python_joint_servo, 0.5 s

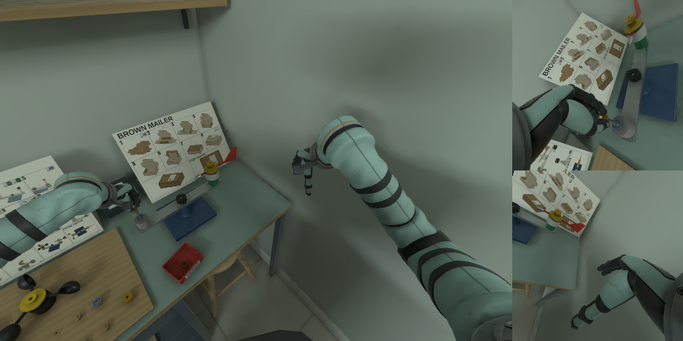R joints 37 37 -13 126 89 -143 97, 453 -215 302, -1 0 -100, 100 -2 -1, 81, tips 13 -10 103, 18 89 104, 3 90 105. L joints 44 57 -45 99 64 -73 64, 544 263 179, 0 0 -100, -100 8 0, 7, tips 13 -29 104, 20 -48 105, 5 -49 105. Torso joints 329. Base. Camera 101 -17 685, 71 -15 -68, -20 -98 1
right.servo_j([0.638, 0.647, -0.226, 2.202, 1.545, -2.488, 1.699])
right.gripper.move(0.081)
right.move_thumb(0.013, -0.010, 0.103)
right.move_index(0.018, 0.089, 0.104)
right.move_middle(0.003, 0.090, 0.105)
left.servo_j([0.764, 1.000, -0.781, 1.725, 1.123, -1.281, 1.123])
left.gripper.move(0.007)
left.move_thumb(0.013, -0.029, 0.104)
left.move_index(0.020, -0.048, 0.105)
left.move_middle(0.005, -0.049, 0.105)
torso.move(0.329)
base.move(0.000, 0.000, 0.000)

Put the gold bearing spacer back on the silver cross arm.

left.servo_j([0.714, 0.956, -0.800, 1.672, 1.032, -1.202, 1.094])
left.gripper.move(0.000)
left.move_thumb(0.012, -0.038, 0.101)
left.move_index(0.019, -0.044, 0.103)
left.move_middle(0.005, -0.043, 0.102)
